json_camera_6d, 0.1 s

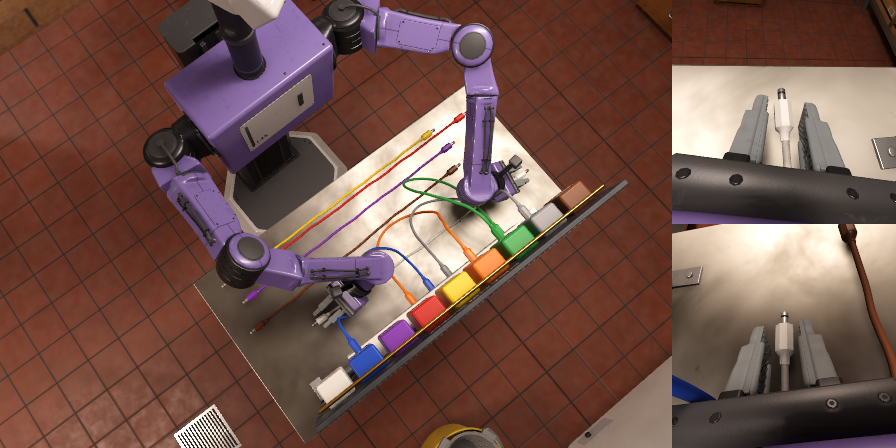R -31 238 1304, -61 65 45, -66 -73 17, 29. L 498 -131 1382, 75 -22 63, 42 89 -19, 31. Base. Camera 1345, -1 -21 -98
{"right": {"position": [-0.031, 0.238, 1.304], "rotation": [-0.440, 0.199, -0.876, -0.662, -0.731, 0.167], "gripper": 0.029}, "left": {"position": [0.498, -0.131, 1.382], "rotation": [0.517, -0.406, -0.753, 0.419, 0.888, -0.191], "gripper": 0.031}, "base": [0.000, 0.000, 0.000]}

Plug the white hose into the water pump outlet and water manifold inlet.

{"right": {"position": [-0.031, 0.239, 1.304], "rotation": [-0.433, 0.198, -0.880, -0.662, -0.732, 0.161], "gripper": 0.000}, "left": {"position": [0.498, -0.131, 1.382], "rotation": [0.518, -0.406, -0.753, 0.419, 0.888, -0.190], "gripper": 0.000}, "base": [0.000, 0.000, 0.000]}
